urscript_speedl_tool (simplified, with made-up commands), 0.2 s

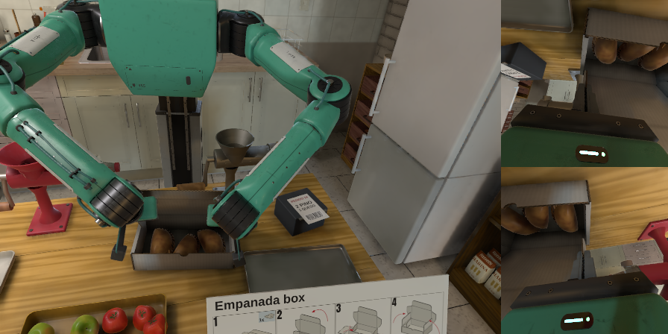R -240 573 585, -10 77 63, -98 3 -19, 2. L -14 580 604, -6 70 71, -100 -4 -5, 2. Base. Camera 717, 4 57 82, 100 -7 0

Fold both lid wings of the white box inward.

right: speedl(in_tool([0.061, 0.005, 0.011, 0.05, -0.57, 0.00]), a=5)
right: rq_move(248)
left: speedl(in_tool([0.027, -0.001, 0.002, 0.01, -0.23, 0.00]), a=5)
left: rq_move(213)
set_base([0.000, 0.000, 0.00])
